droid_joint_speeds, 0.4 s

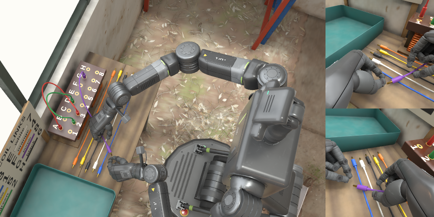R joints 71 12 -78 66 85 -48 7, 543 92 51, -27 26 -93, 70 71 0, 6, tips 15 32 125, 16 62 125, 6 44 74, -10 40 66, -21 39 60. L joints 30 44 -57 121 -5 -74 126, 482 154 34, 48 -47 -74, -70 -71 0, 0, tips 15 -42 124, 17 -54 126, 7 -44 68, -10 -41 61, -21 -40 55. Torso joints 257. Base. Camera 341 439 1509, 1 -35 -94, -94 -32 10

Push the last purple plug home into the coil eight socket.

[-0.12, 0.04, 0.04, 0.09, 0.01, 0.17, -0.21, 0.95, 0.000, 0.000, 0.000, 0.000, 0.000, 0.000, 0.000, 0.000, 0.000, 0.000, 0.000, 0.000, 0.000, 0.000, 0.000, 0.00, -0.23, -0.03, -0.20, -0.14, -0.07, 0.05, 1.00, 0.000, 0.000, 0.000, 0.000, 0.000, 0.000, 0.000, 0.000, 0.000, 0.000, 0.000, 0.000, 0.000, 0.000, 0.000, 0.000, 0.000, 0.000, 0.000]
